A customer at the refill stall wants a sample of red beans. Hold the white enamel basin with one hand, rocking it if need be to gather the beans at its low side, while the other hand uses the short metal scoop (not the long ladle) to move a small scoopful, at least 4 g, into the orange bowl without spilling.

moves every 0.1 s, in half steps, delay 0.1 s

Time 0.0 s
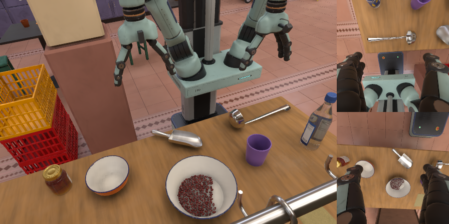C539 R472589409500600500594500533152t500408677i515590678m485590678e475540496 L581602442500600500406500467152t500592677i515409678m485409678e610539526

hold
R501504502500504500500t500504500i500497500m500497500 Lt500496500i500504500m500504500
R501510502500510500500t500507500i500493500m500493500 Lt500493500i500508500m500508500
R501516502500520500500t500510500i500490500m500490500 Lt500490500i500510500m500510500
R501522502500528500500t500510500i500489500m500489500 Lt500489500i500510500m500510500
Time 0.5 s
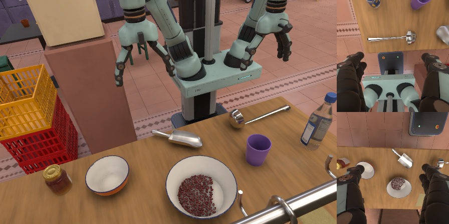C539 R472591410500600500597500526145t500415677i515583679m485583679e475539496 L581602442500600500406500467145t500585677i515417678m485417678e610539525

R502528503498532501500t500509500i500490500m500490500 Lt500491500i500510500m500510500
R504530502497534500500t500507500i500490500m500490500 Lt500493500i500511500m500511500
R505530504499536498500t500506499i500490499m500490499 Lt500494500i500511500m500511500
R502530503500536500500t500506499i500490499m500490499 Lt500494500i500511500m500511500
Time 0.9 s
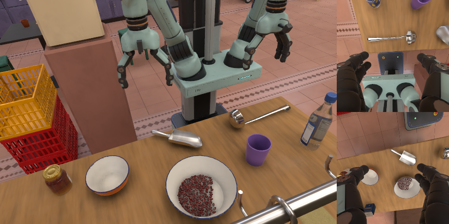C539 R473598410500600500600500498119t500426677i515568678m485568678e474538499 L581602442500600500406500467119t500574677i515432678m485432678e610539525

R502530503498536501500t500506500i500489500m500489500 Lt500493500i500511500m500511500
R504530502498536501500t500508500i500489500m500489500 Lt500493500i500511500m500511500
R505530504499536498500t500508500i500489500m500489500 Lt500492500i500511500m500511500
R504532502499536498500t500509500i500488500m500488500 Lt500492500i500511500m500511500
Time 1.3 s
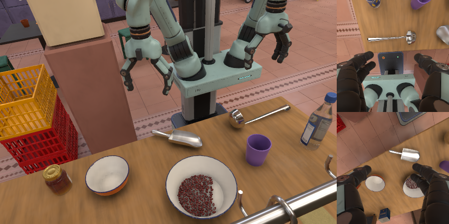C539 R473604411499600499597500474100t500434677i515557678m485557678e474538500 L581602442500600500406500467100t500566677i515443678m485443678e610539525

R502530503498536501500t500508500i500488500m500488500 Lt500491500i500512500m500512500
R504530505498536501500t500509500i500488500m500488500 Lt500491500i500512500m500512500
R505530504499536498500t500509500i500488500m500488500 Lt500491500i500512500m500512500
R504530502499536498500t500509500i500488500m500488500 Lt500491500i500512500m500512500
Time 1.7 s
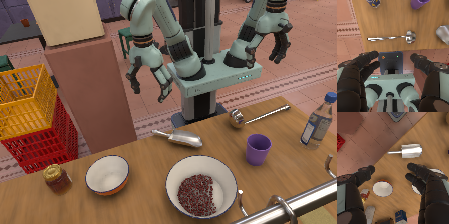C539 R474611411499600498585500447073t500446677i515542678m485542678e474537501 L581602442500600500406500467073t500554677i515459678m485459678e610539525

R502530503498536501500t500509500i500490500m500490500 Lt500491500i500512500m500512500
R505532504498536501500t500510500i500495500m500495500 Lt500490500i500511500m500511500
R504530502500536500500t500511500i500496500m500496500 Lt500489500i500506500m500506500
R502530503500536500500t500512500i500498500m500498500 Lt500489500i500504500m500504500
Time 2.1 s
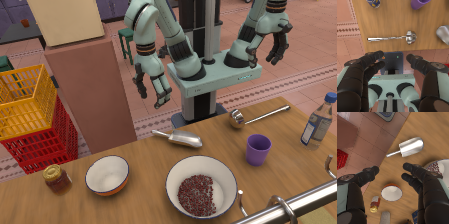C539 R475617412498600498570500428056t500456677i515535678m485535678e474537501 L581602442500600500406500467052t500544677i515470678m485470678e610539525

R502532503498536501500t500503500i500497500m500497500 Lt500489500
R504530502498536501500t500512498i500489498m500489498 Lt500497500
R504530502500536500500t500502500i500499500m500499500 Lt500491497i500507498m500507498
R502532503500536500500t500504500i500499500m500499500 Lt500497500i500501500m500501500
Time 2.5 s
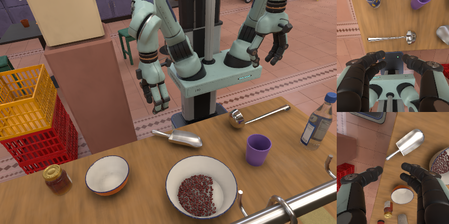C539 R475624412497600499548500412038t500467676i515528677m485528677e474538500 L581602442500600500406500467040t500535677i515472678m485472678e610539525

R502532503498536501500t500499501i500505501m500505501 Lt500498500i500501500m500501500
R504530502498536501500 Lt500491498i500505498m500505498
R505530504500534500500i500503500m500503500 Lt500498500i500498500m500498500
R504530502500534500500
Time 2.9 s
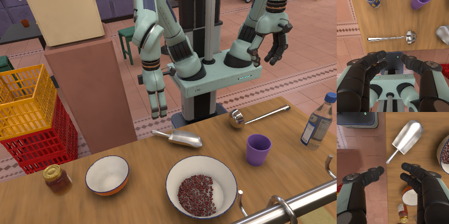C539 R476631413496600499523500403044t500466677i515532678m485532678e474538499 L581602442500600500406500467028t500527675i515476677m485476677e610539525

R502532503498536501500i500501500m500501500
R505534504498536501500
R504534502500536500500
R504534502501536502500
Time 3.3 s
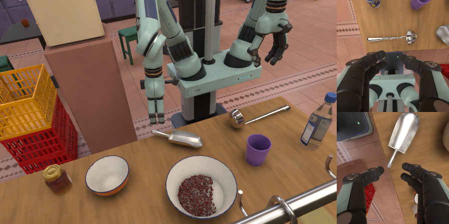C539 R477639413496600501493500400045t500466677i515533678m485533678e475539497 L581602442500600500406500467035t500530676i515472678m485472678e610539525

R502532503501534502500
R502530503498532501500
R502526503500528500500
R503520500500522500500
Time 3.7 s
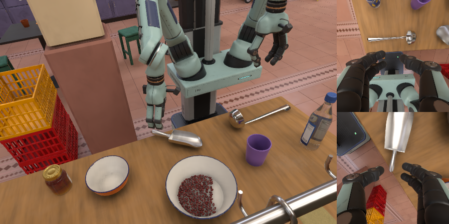C539 R477644414495600502473500404045t500466677i515533678m485533678e475540494 L581602442500600500406500467035t500530676i515472678m485472678e610539526

R503512500500512500500
hold
R498500501
hold
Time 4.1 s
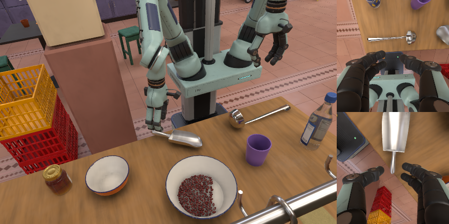C539 R477646414495600502468500405045t500466677i515533678m485533678e476540494 L581602442500600500406500467035t500530676i515472678m485472678e610539526

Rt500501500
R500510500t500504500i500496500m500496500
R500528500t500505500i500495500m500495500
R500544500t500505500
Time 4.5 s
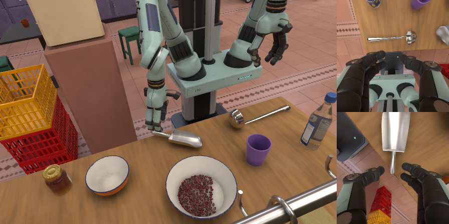C539 R477649414495600502468500405039t500469677i515530678m485530678e476541493 L581602442500600500406500467035t500530676i515472678m485472678e610539526

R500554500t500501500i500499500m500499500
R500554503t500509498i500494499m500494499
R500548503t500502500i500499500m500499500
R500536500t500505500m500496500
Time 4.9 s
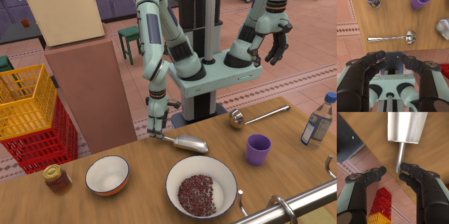C539 R477661414495600502468501405029t500475676i515526678m485526678e476543488 L581602442500600500406500467035t500530676i515472678m485472678e610539526

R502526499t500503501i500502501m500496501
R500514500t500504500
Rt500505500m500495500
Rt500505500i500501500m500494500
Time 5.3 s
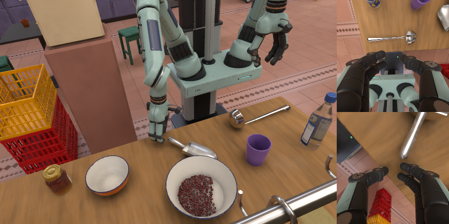C539 R477663414495600502468500405023t500479676i515528678m485521678e476545486 L581602442500600500406500467035t500530676i515472678m485472678e610539526

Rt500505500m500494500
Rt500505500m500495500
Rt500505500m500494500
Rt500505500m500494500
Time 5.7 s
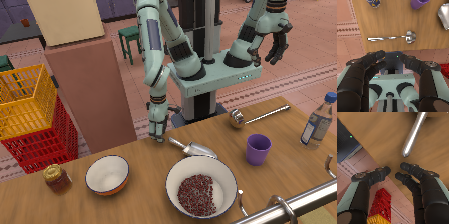C539 R477663414495600502468500405015t500485676i515528678m485516678e476544487 L581602442500600500406500467035t500530676i515472678m485472678e610539525

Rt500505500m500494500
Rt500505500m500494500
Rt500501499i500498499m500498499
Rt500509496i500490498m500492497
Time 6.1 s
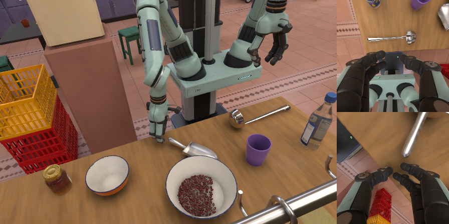C539 R477663414495600502468500405006t500490676i515528678m485509678e476544487 L581602442500600500406500467035t500530676i515472678m485472678e610539525

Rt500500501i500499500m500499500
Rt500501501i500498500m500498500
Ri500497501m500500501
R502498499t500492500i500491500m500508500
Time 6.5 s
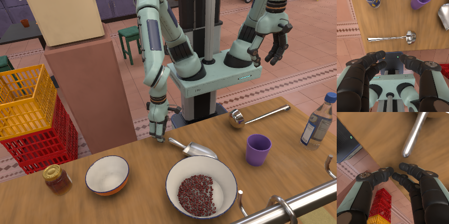C539 R477663414495600502468500405001t500492676i515523678m485507678e476544487 L581602442500600500406500467035t500530676i515472678m485472678e610539525

R503488498500502500500t500488500i500495500m500511500
R506474495t500486500i500501500m500514500
R510460493500504500500t500487500i500507500m500513500
R515452487500508500500t500488500i500510500m500513500
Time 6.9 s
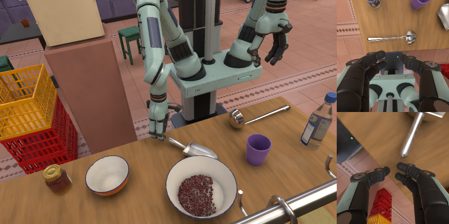C539 R479657413495600502466500406024t500476676i515523678m485522678e476543488 L581602442500600500406500467035t500530676i515472678m485472678e610539525

R524452478500512500500t500488500i500511500m500512500
R532456472500514500500i500509500m500509500
R539462465500518500500
R543470461500520500500
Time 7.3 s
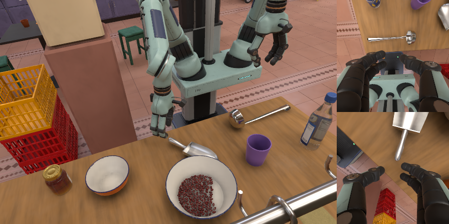C539 R486648406496600502455500411044t500466676i515532678m485533678e479543487 L581602442500600500406500467035t500530676i515472678m485472678e610539525

R543480461500520500500
R540488463500518500500
R530494473500514500500
R520498483500510500500
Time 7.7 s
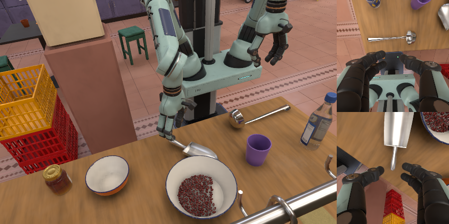C539 R493646400496600503445500416044t500466676i515533678m485533678e484546481 L581602442500600500406500467035t500530676i515472678m485472678e610539526

R509498491
hold
hold
R501518502
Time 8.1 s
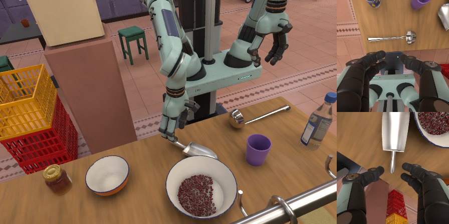C539 R494646399496600503443500418045t500466676i515533678m485533678e485546480 L581602442500600500406500467035t500530676i515472678m485472678e610539525

R500536500t500504500i500496500m500496500
R500552500t500505500i500495500
R500556500m500496500e493516483
R500552500t500504500i500496500m500496500
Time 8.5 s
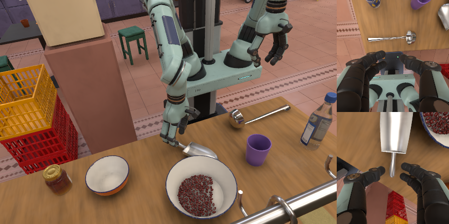C539 R494655399496600503443500418036t500470676i515529678m485529678e484549477 L581602442500600500406500467035t500530676i515472678m485472678e610539526

R500544500t500505499i500496499m500496499
R500532500t500501500i500499500m500499500
R500520500t500503500i500497500m500497500
R500510500t500503501i500496501m500497501
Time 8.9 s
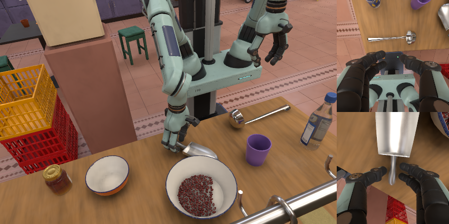C539 R494662399496600503443500418031t500473676i515526678m485527678e484551474 L581602442500600500406500467035t500530676i515472678m485472678e610539526

Rt500504500
Rt500504500i500495500m500496500
Rt500505500i500494500m500495500
Ri500494500m500495500
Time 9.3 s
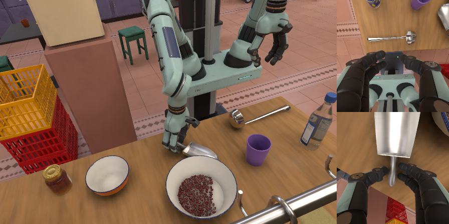C539 R494663399496600503443500418021t500478676i515521678m485522678e484551474 L581602442500600500406500467035t500530676i515472678m485472678e610539525

Rt500504500i500495500m500495500
Rt500499500i500494500m500495500
Rt500507497i500494498m500495498
Rt500519492i500486494m500487495
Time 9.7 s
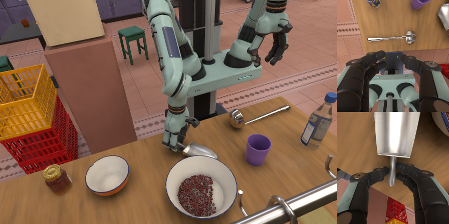C539 R494663399496600503443500418015t500479676i515516678m485518678e484551474 L581602442500600500406500467035t500530676i515472678m485472678e610539525

Rt500530485i500480490m500480491
R501498502t500530485i500478490m500479491
R502492506m500478490
R505486514i500477489
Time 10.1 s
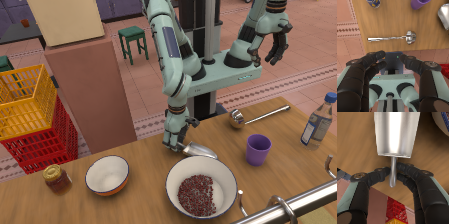C539 R494662399496600503443500418011t500483675i515516678m485518678e484551474 L581602442500600500406500467035t500530676i515472678m485472678e610539525

R509476523t500527487
R513464528
R514450529501498502500
R515442524501494504500
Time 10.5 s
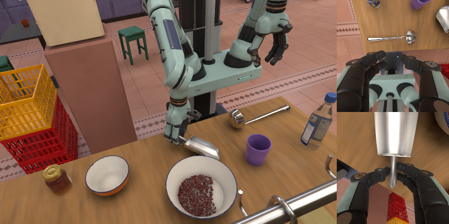C539 R496655405495600503444500417010t500484675i515516678m485517677e484546480 L581602442500600500406500467035t500530676i515472678m485472678e610539525

R514442505502486506500
R511444487503478510500
R511448470503472515500
R513450461505468516500
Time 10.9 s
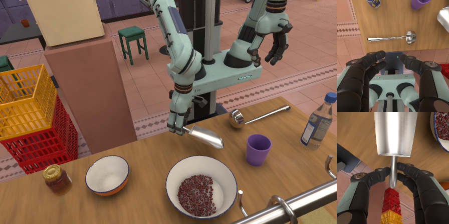C539 R499642402486599503459497409010t500484675i515516678m485517677e487544482 L581602442500600500406500467035t500530676i515472678m485472678e610539525

R514450455505466516500
R514450455505466516500
R516450457505466516500
R520450456502466516500
